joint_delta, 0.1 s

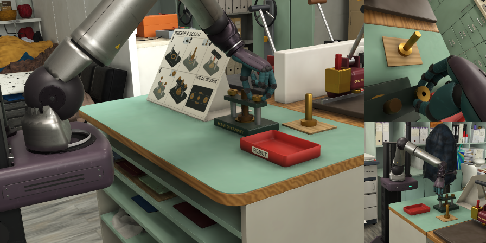R joints 13 45 52 89 -78 69 103, 614 119 107, -1 0 -100, 77 -64 -1, 21, tips 17 27 124, 23 63 125, 5 64 125, -10 40 63, -21 40 57. Torso joints 621. Camera -53 -908 382, 38 89 -27, 91 -41 -7

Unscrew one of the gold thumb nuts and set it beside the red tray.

R661497595587462262175485t501527491i498490497m500489495r500500497l501501499
